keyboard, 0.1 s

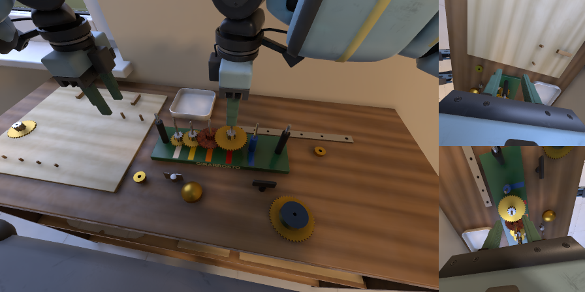R 28 253 286, -1 100 0, -11 0 -99, 42. L -241 253 319, 1 100 0, 12 0 99, 42. Base. Head 9 52. Camera 1195, 0 79 61, 100 0 0

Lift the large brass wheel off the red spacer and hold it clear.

-
